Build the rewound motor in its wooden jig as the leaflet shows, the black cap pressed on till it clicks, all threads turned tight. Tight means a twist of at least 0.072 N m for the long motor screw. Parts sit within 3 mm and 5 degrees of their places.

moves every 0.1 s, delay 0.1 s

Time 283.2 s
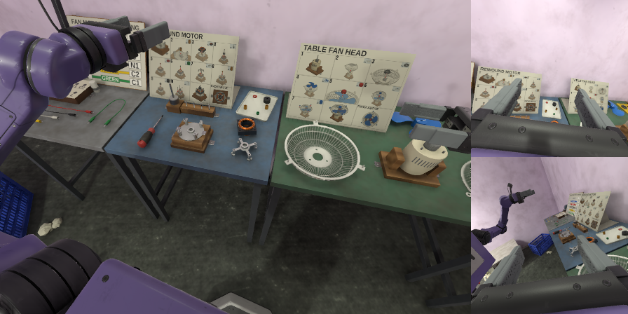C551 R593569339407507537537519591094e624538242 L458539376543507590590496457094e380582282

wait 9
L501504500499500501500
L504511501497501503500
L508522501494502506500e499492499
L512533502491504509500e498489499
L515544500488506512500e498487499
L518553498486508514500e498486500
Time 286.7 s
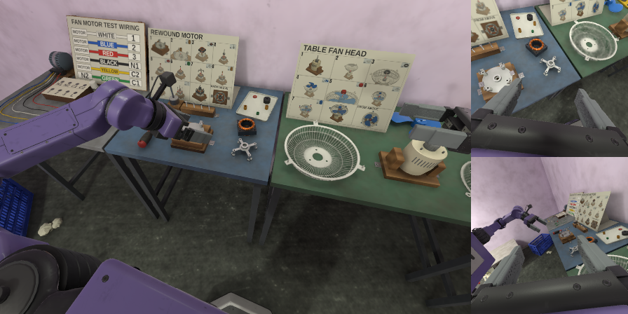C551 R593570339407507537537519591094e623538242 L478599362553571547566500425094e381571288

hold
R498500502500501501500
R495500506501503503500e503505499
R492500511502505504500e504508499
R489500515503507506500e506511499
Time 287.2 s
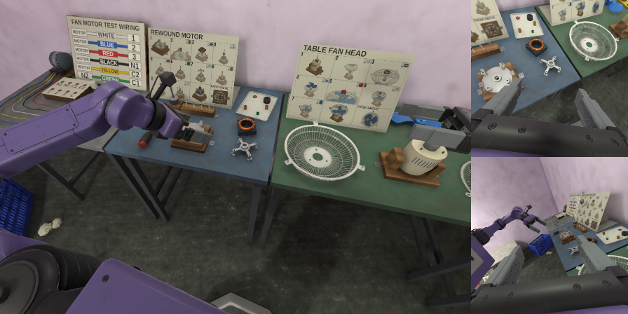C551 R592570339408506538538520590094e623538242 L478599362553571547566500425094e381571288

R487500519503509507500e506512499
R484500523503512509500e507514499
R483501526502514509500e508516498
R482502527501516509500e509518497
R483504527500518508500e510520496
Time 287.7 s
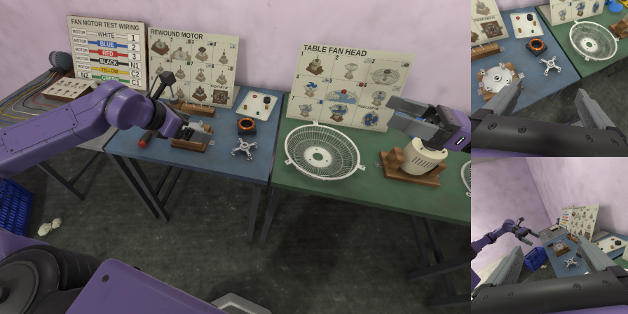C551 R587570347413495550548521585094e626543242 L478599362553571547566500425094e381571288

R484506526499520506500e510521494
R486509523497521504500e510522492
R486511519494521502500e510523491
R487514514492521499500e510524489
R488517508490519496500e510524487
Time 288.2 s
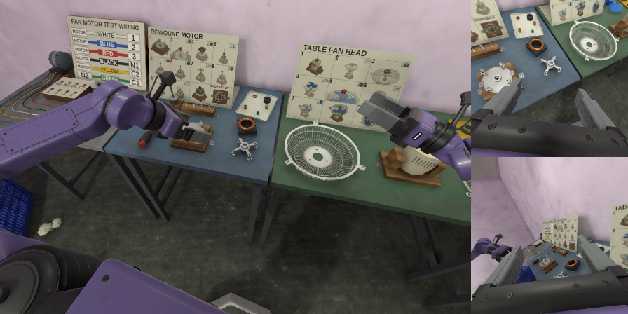C551 R580572358431490571567527569094e630551240 L478599362553571547566500425094e381571288

R490520501488518492500e509525487
R491522494486515490500e508523486
R492523487484513487500
R493524479483510485500e506517483
R494524473482507484500e506516481
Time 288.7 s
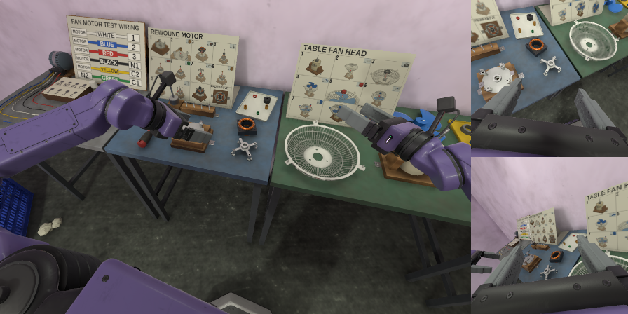C551 R576580359450509586584529546094e634561234 L478599362553571547566500425094e381571288

R495524467482505483500e505514481
R496524463482502483500e504514482 Le500498500
R497523460482500482500e503512484
R499521458483499483500e502511485
R500519458484498484500e502508484
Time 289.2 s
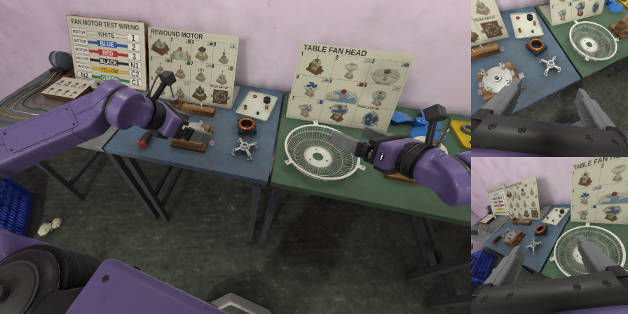C551 R574590345463541583593517533094e636568227 L478599362553571547566500425094e381571288

R501517460485497485500e502506486
R501515463486497487500e502505488
R501512467488497489500e501504491
R501510473490497491500e501502492
R501507479493498493500e501501494
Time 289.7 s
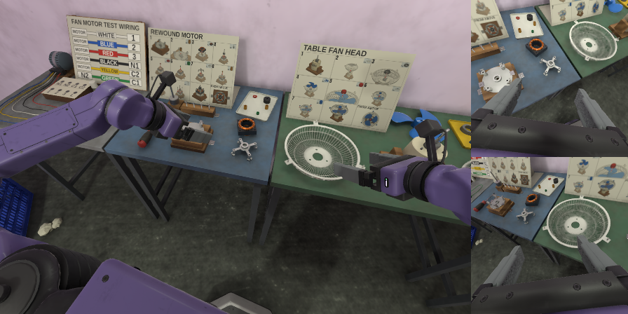C551 R574597329471564571594504534094e636571220 L478599362553571547566500425094e381570288

R501505486495498495500e500500497
Re500500499
hold
hold
hold
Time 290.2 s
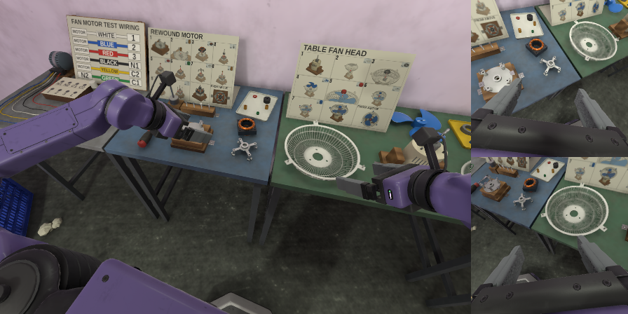C551 R574599323474571566593500537094e636571219 L478599362553571547566500425094e381571288

hold
hold
hold
B500500504
B500500511
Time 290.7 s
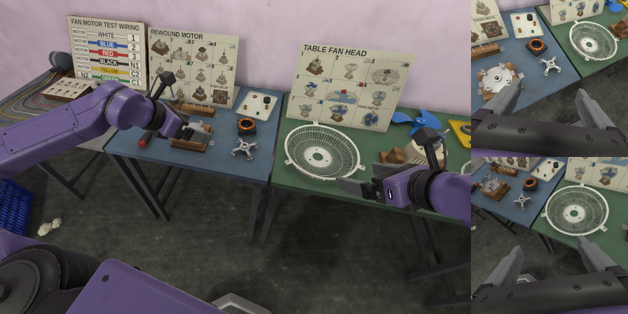C551 R574599323474571566593500537094e636571219 L478599362553571547566500425094e381570288

B500500520
L498500500 B500500528
B500500535
B500500543
R499500500 B500500550
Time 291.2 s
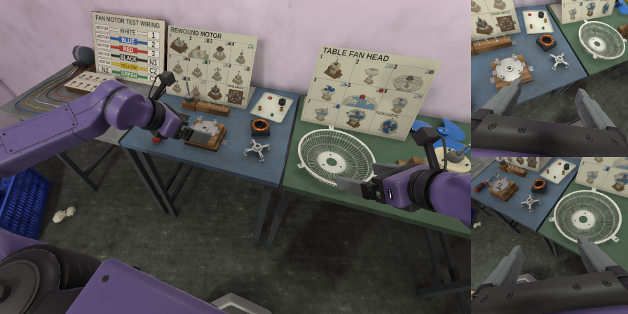C551 R574599323474571566593500537094e636571217 L478599362553571547566500425094e382571289

B500500556
L499500500 B500500562
B500500567
B500500573
B500500577
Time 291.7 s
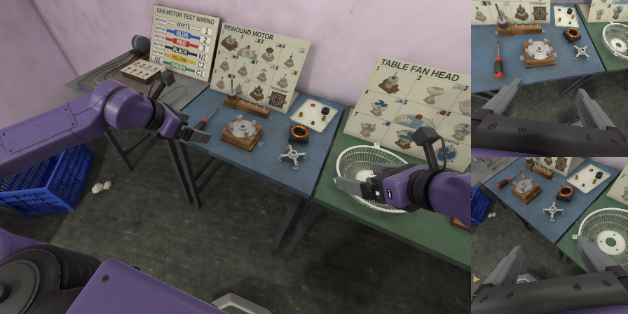C551 R574599323474571566593500537094e636571215 L477599362553571547566500425094e383571290

R499500501 B500500581
L499499500500499500500 B500500584
B500500587
B500500589
L500500499 B500500590
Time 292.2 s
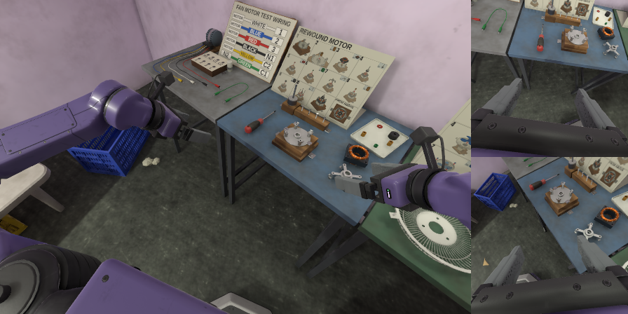C551 R574599323474571566593500537094e636571215 L477599362553571547567500425094e383571291

L500500499 B500500591
B500500591
B500500590
B500500588
B500500585
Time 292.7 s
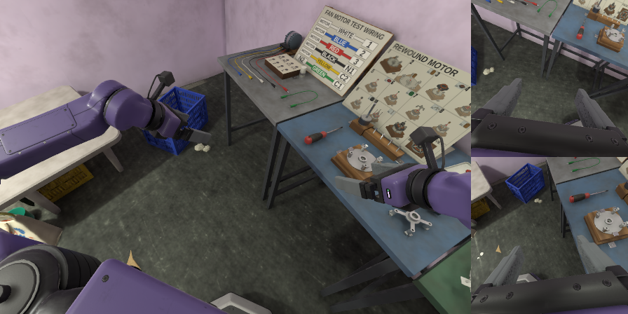C551 R574599323474571566593500537094e636571215 L477599362553571547567500425094e383571291

B500500582
B500500579
B500500575
B500500569
R501499499 B500500563
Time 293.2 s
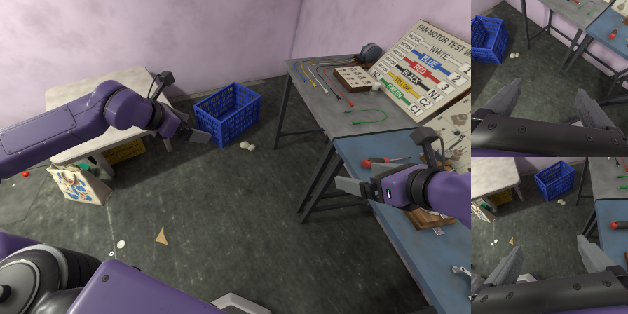C551 R574599323474571566593500537094e636571216 L477599362553571547567500425094e383571290

L501500500 B500500557
B500500551
B500500544
L501500500 B500500537
B500500529
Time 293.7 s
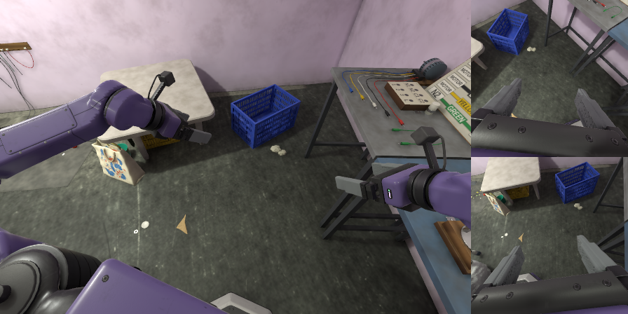C551 R574599323474571566593500537094e636571217 L477599362553571547567500425094e382571289

R501500499 L501500500500501500500 B500500522
B500500514
L502500500
B502500496
B506500487
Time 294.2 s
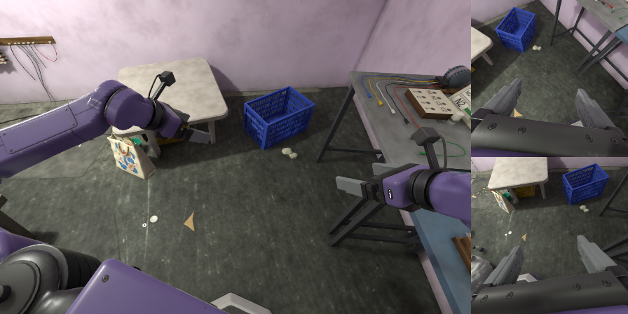C551 R574599323474571566593500537094e637571219 L478599363553571547566500425094e381571288

B510500478
R502501501 B515500469
B519499460
R502501500 L501500501 B523499451
L502500501 B526499445
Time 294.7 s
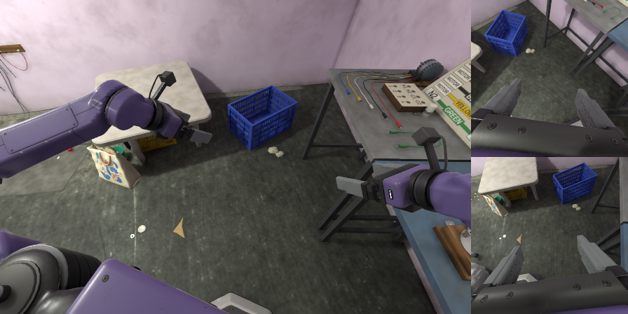C551 R575599323474571566593500537094e636571220 L478599363553571547566500425094e380571285

B530498439
R501500500 B533498431
B535497425
R502500500500501500500 L502500500 B537497422
B540497418
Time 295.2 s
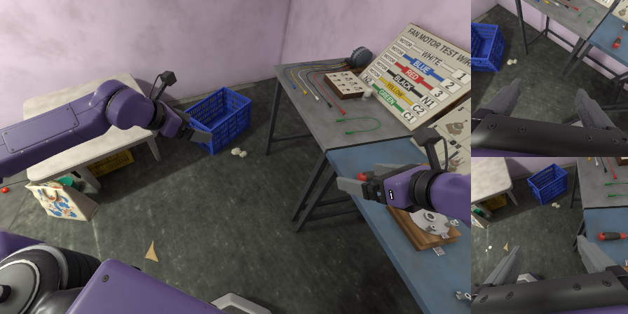C551 R575599323474571566593500537094e636571220 L478599363553571546566500425094e379570283

B541497417
B542497413
B542496411
B543496411
R501500499 B542496413
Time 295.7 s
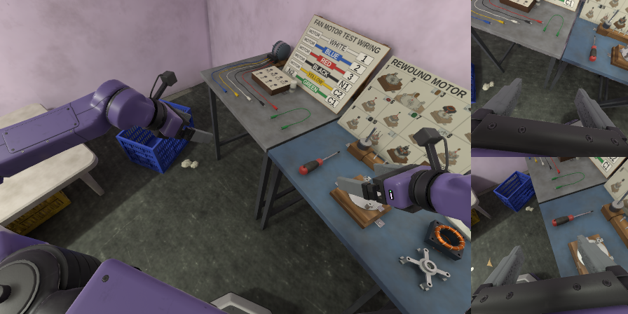C551 R575599323475571566593500536094e636571221 L479599362553571546566500425094e379570282

B541497417
B540497418
B538497421
B536497425
B533497432
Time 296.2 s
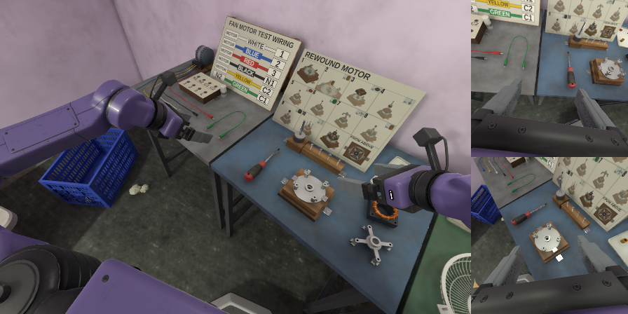C551 R575599323475571566593500536094e636571220 L478599362553571546566500425094e379570283

B530498439
L499499499 B526498446
R498499499 L498499499 B523498454
B519498460
B515499470
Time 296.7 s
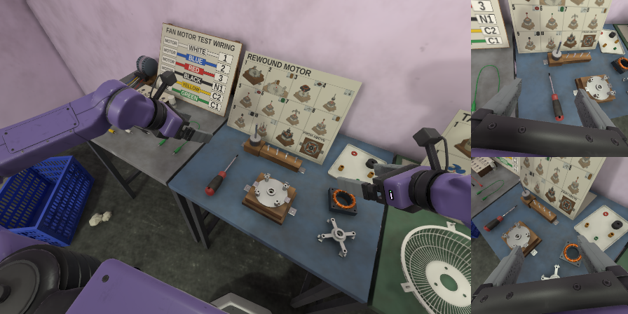C551 R575599323475571566593500536094e636571219 L478599362553571546566500425094e380570285

R499500500 B510499478
R499499500500499500500 L498499499 B506499487
R498499500
hold
R499500500500500500500 L499500499
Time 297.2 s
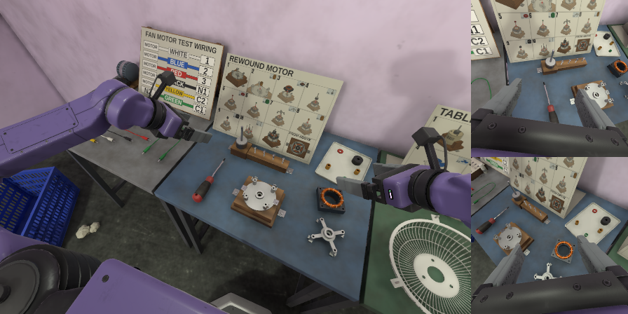C551 R575599323474571566593500537094e636571218 L478599363553571547566500425094e381570288

R500500500
hold
hold
hold
hold
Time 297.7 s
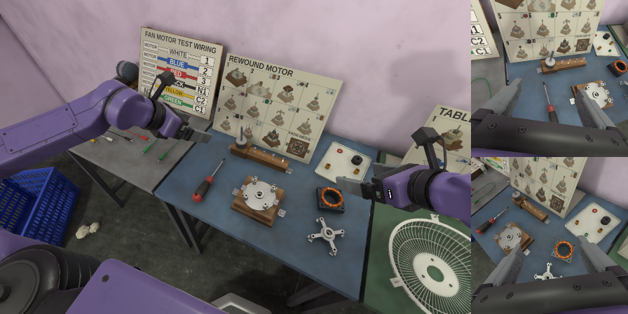C551 R574599323474571566593500537094e636571219 L478599362553571547566500425094e381571288

B500500500
hold
hold
hold
hold
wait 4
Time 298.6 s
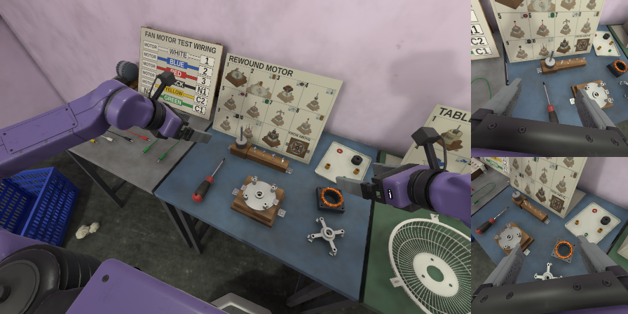C551 R574599323474571566593500537094e636571219 L478599362553571547566500425094e381571288

hold
hold
hold
hold
hold
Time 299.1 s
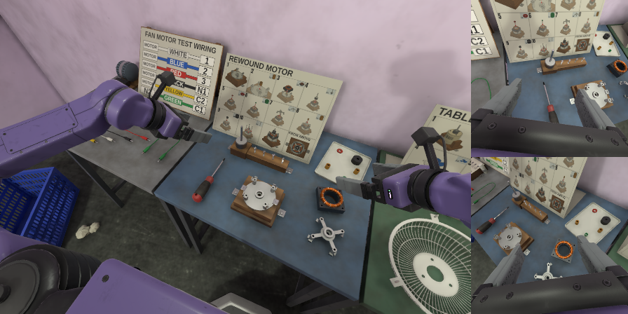C551 R574599323474571566593500537094e636571219 L478599362553571547566500425094e381571288

hold
hold
hold
hold
hold
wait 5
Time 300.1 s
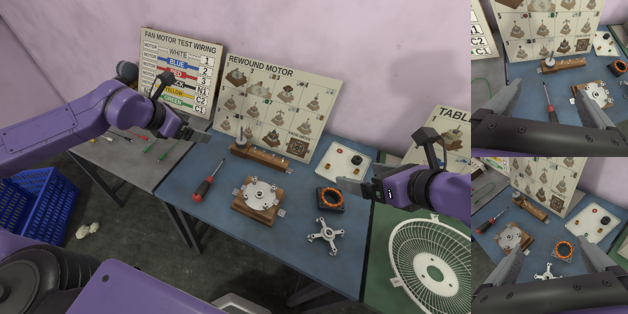C551 R574599323474571566593500537094e636571219 L478599362553571547566500425094e381571288

hold
hold
hold
hold
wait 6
R502506506500501500496
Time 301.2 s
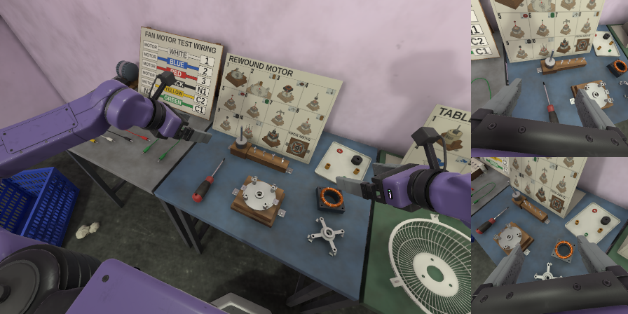C551 R574599323474571566593500537094e636571219 L478599362553571547566500425094e381571288

R504513514501502500486
R507524527501504500500
R510532536502506501490
R512539544502507501500
R513543548503507501490
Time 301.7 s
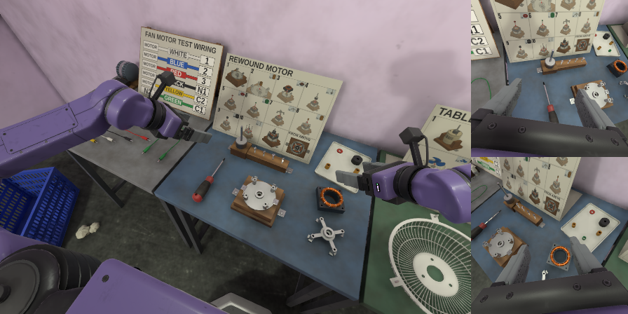C551 R577607332477570568595500532070e636573224 L478599362553571547566500425094e381571288

R514545550503507500500
R514545550503508500489
R515545550503508500500e487525535
R514544549503508501490
R514544548503508501500
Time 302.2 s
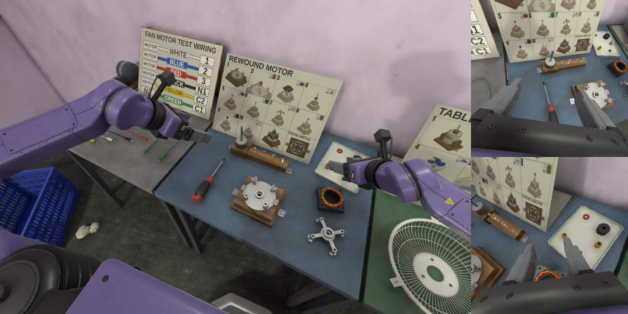C551 R583625353484567572597500522039e633580238 L478599362553571547566500425094e381571288

R514542546503508501497
R511534538503506500500
R508525528502505500500
R505516518502503500500
R504510511
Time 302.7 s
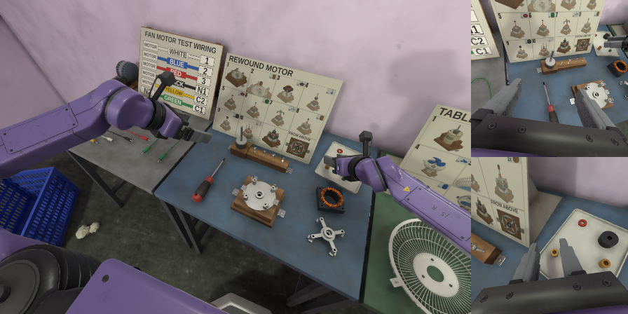C551 R587640369489565575599500514036e625589251 L478599362553571547566500425094e381571288

R503505506501501500500
R501502503500501500497
hold
hold
hold
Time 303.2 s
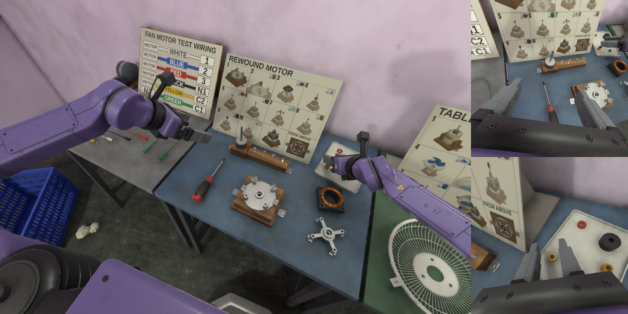C551 R588642371491565576599500512033e624591253 L478599362553571547566500425094e381571288

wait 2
R500508500
R500516500
R500521500
R500519500
R500513500
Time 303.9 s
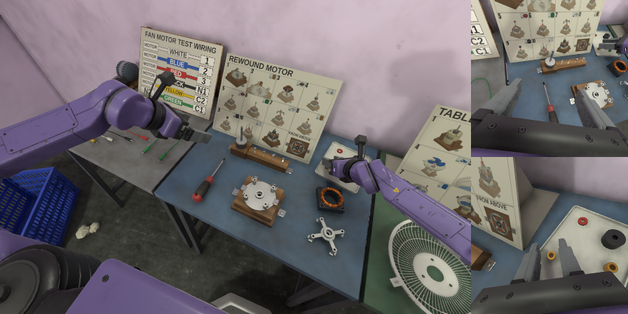C551 R588647372491565576599500512033e623592254 L478599362553571547566500425094e381571288

hold
hold
hold
R500500499500500500467
hold
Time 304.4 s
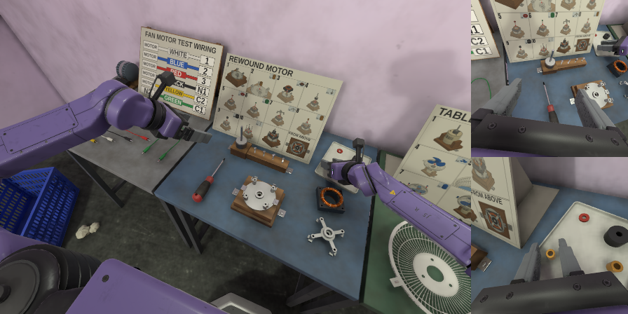C551 R588649372491564576599500512029e622594254 L478599362553571547566500425094e381571288

hold
hold
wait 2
R499487499
R495475497
R480468490501498500500
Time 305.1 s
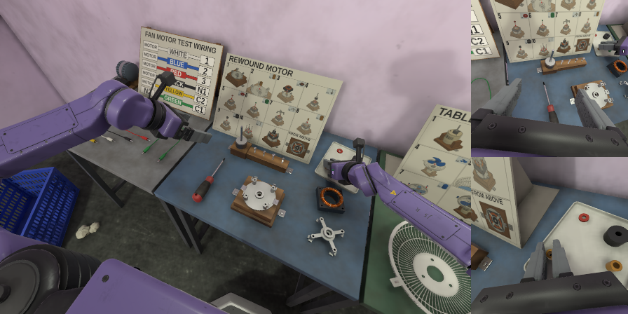C551 R588647371491564576599500512015e622593253 L478599362553571547566500425094e381571288

R463471481500497500500
R449477474500495500500e503498496
R443480471500495500500
R441483470500494500500
R441482470500494500500
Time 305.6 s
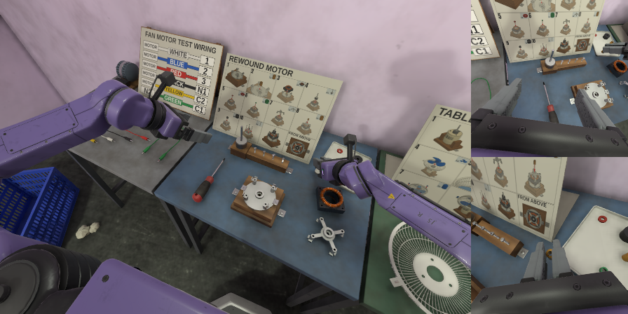C551 R571637363487564576599500517015e625590252 L478599363553571547566500425094e381571288

R441482469500494500500
R441483469500494500500
R441484469500495500500
R441486469499495500500
R440489469499494500500e484503521
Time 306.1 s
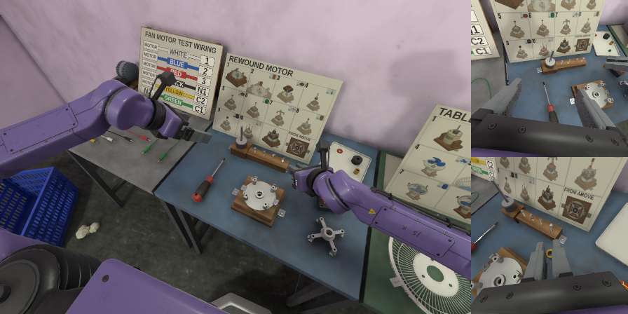C551 R547629350481564575597500525015e623589255 L478599363553571547566500425094e381571288

R441494469499494500500
R446502472500495500500
R454510476500496500500
R470517484500497500500
R485521491
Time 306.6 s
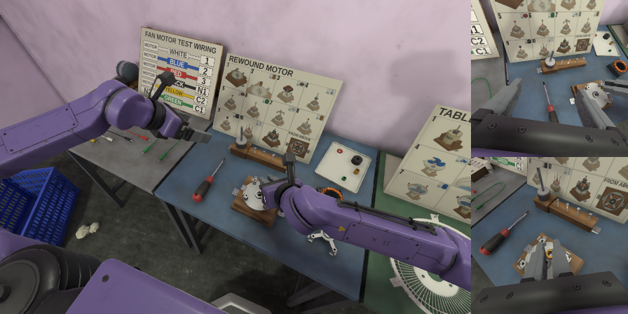C551 R524629338476565573595500531015e615591264 L478599362553571547566500425094e381571288

R496516497
hold
R500503500
hold
hold
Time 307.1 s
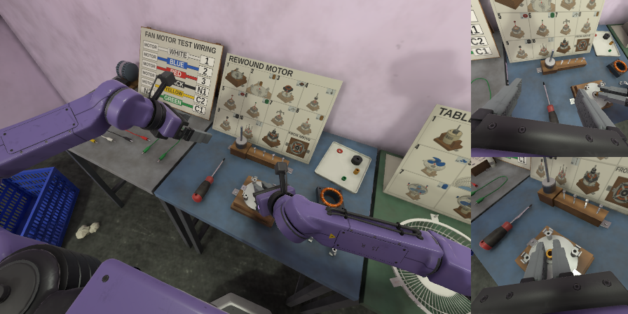C551 R522634337475565572595500533015e613594265 L478599362553571547566500425094e381571288

hold
R500501500
R500502500
R500504500
R500504500
R500505500
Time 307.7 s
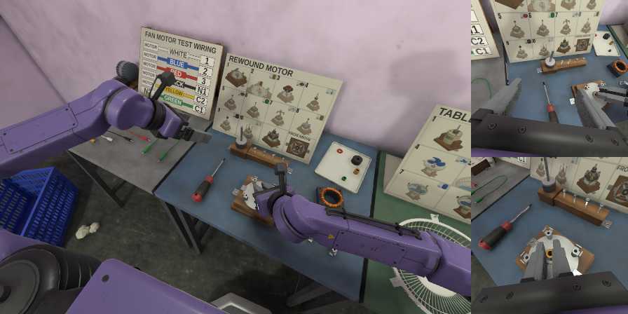C551 R522635337475565572595500533015e613594265 L478599362553571547566500425094e381571288

R500505500
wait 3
R500503499
R500502499
R500501499
hold
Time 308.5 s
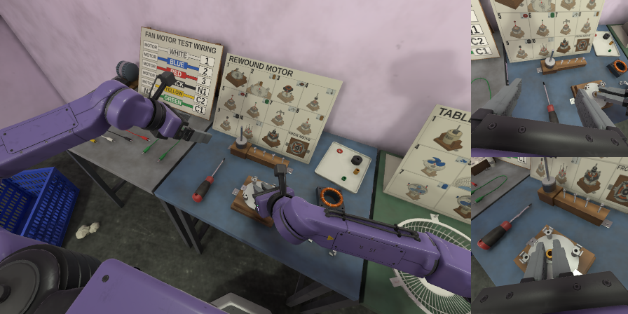C551 R522636337475564573595499533015e613595265 L478599363553571547566500425094e381571288

hold
R501500500
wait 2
R501500501
hold
R500500501
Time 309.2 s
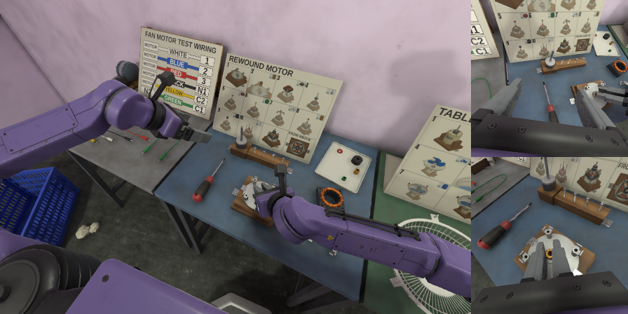C551 R522636337475565572594500533015e613595265 L478599362553571547566500425094e381571288

R499500501
hold
R499500500
R499500499
R500500498
hold
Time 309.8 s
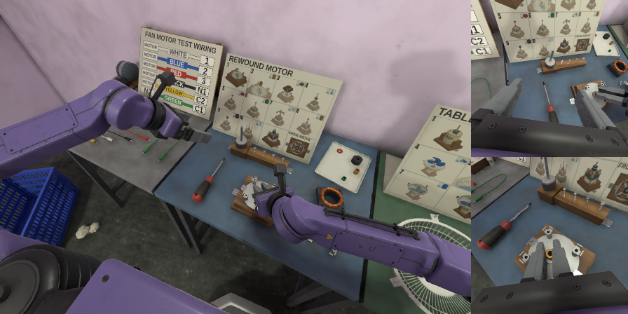C551 R522636337475565572595500533015e613595265 L478599362553571547566500425094e381571288

R502500498
R502500499
R502500500
R502501501
R502501502
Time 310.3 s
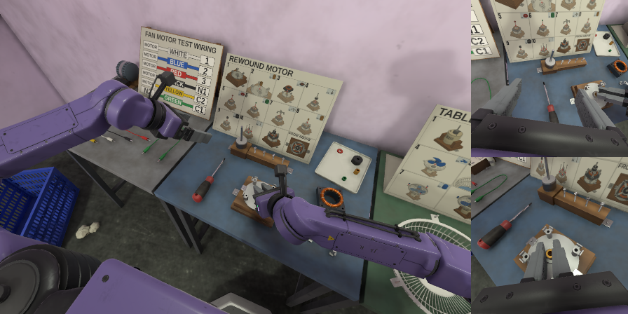C551 R522636337475564572594500533015e613595265 L478599362553571547566500425094e381571288

R501501501
R500501500
hold
R500501500
hold
hold
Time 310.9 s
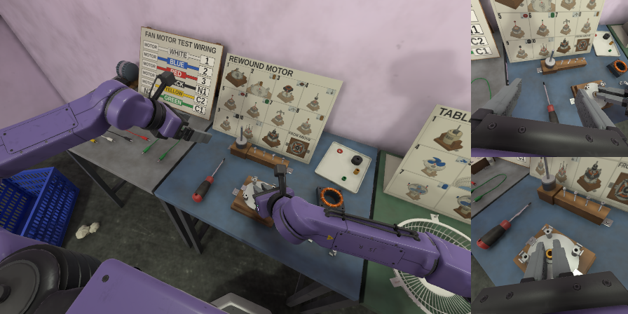C551 R522637337475565572595500533015e613595265 L478599362553571547566500425094e381571288

R500503500
R501505500500500500513
hold
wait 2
R500498500
R500487500
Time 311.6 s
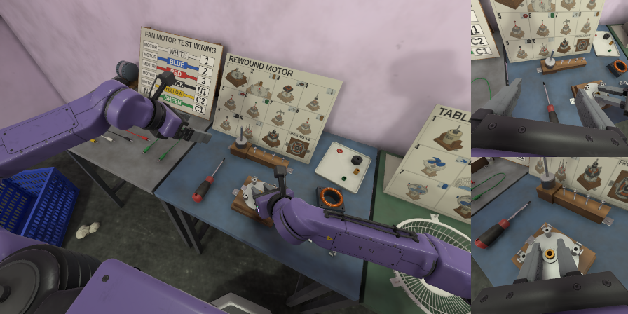C551 R522638337475565572595500533028e613596265 L478599362553571547566500425094e381571288

R504476500500501501512
R521473500500505500500
R540478500500510500525
R557487500500514500500e526491472
R565494501500516500513
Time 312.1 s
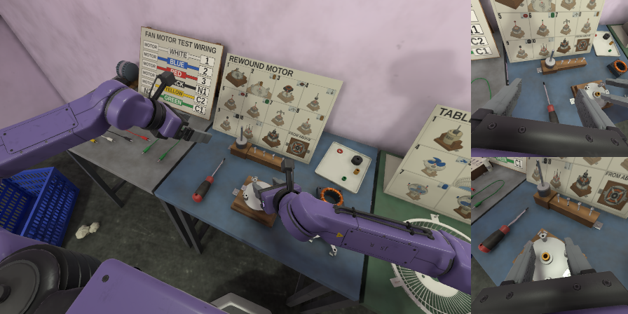C551 R528630337478565573596500528053e617591263 L478599362553571547566500425094e381571288

R568500501500516500500
R568504500500516500513
R568508500500517500500
R567511500500517500511
R565513500500516499500
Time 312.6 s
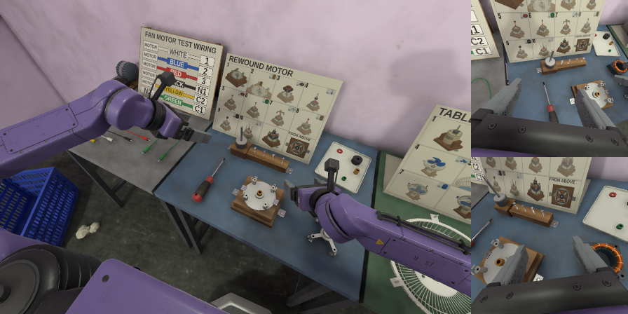C551 R555630337495564576600501506079e627588248 L478599362553571547566500425094e381571288

R560513500500515499504e512499471
R548511499500512499500e508501477
R535508499500509500500
R520504500
hold
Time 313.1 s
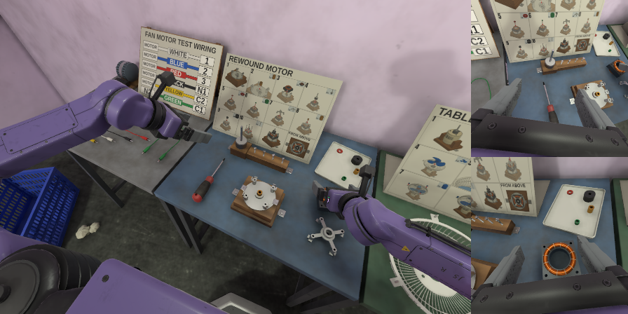C551 R578635337510564576599500486094e631588237 L478599362553571547566500425094e381571288

hold
hold
R500509500
R500518500
R500525500
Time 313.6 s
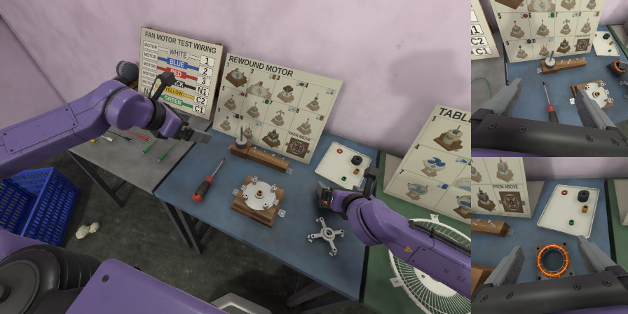C551 R580637337512564576599500485094e632588236 L478599362553571547566500425094e381571288

R500526500
R500524499
R499520499
R500513499
hold
